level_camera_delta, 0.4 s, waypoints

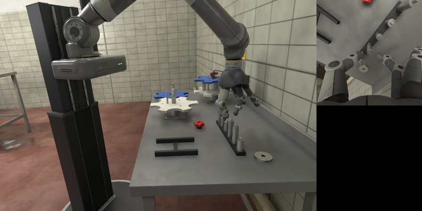R 272 279 731, 0 100 0, 84 0 54, 38, tips 0 -33 175, 30 121 160, 0 28 178, -30 125 157. Base. Camera 401, -2 30 95, 100 7 0

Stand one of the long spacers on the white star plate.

R500507501500500500502t500499500i500504496m500502500r500500500 B500500500
